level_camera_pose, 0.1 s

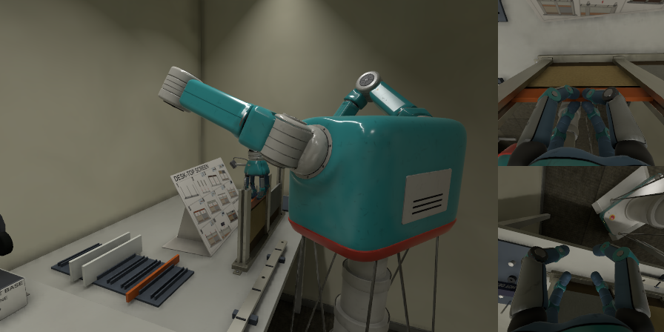R 313 329 1103, 0 100 0, -76 0 -65, 49, tips 0 -31 123, 32 0 123, 0 31 123, -31 0 123. L 36 278 881, 4 100 -4, -40 5 92, 9, tips 0 12 122, 12 0 121, 0 -11 121, -10 0 121. Base. Camera 477, 1 19 98, 100 -3 0
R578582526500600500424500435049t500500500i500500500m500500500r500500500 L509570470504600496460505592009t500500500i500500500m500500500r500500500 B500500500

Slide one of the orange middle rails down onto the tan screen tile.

L509570470504600496460505592000t501487492i473501479m505520487r517501490
